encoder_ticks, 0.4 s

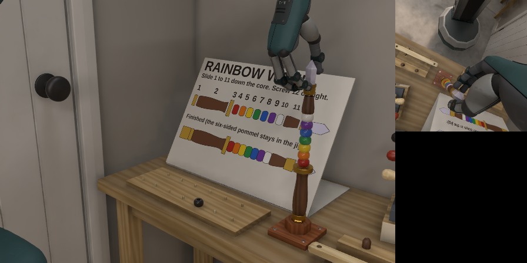R joints 24 35 70 75 -164, 603 -265 302, 46 -38 -80, -62 51 -60, 23, tips 15 27 124, 24 65 125, 6 67 125. Torso joints 632. Camera -128 -325 434, 90 32 -31, 33 -94 0
2317,2444,2848,2902,182,23,15,27,124,24,65,125,6,67,125,632

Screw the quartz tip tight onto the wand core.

2300,2523,2716,2956,790,7,16,41,120,23,57,123,6,58,122,632
